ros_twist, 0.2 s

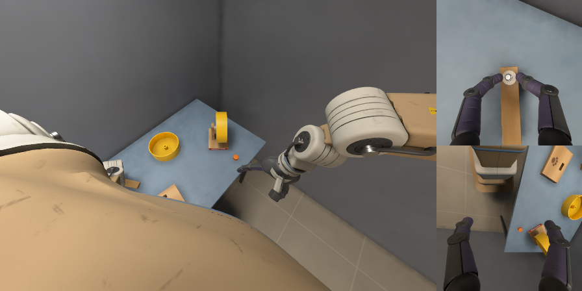R 271 -14 345, -6 20 -98, 7 98 20, 126, tips 0 -74 146, 0 74 147. L 62 652 32, -14 48 -86, 96 27 -1, 21, tips 0 20 146, 0 -18 147. Base. Camera 75 34 798, 48 25 -84, 46 -89 0

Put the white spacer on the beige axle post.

right_twist: {linear: {x: 0.000, y: 0.000, z: 0.000}, angular: {x: 0.00, y: 0.00, z: 0.00}}
right_gripper: {position: 0.126}
right_thumb: {thumb_x: 0.000, thumb_y: 0.000, thumb_z: 0.000}
right_index: {index_x: 0.000, index_y: 0.000, index_z: 0.000}
left_twist: {linear: {x: 0.000, y: 0.000, z: 0.000}, angular: {x: 0.00, y: 0.00, z: 0.00}}
left_gripper: {position: 0.030}
left_thumb: {thumb_x: 0.000, thumb_y: 0.034, thumb_z: -0.002}
left_index: {index_x: 0.000, index_y: -0.034, index_z: -0.004}
cmd_vel: {linear: {x: 0.000, y: 0.000}, angular: {z: 0.00}}
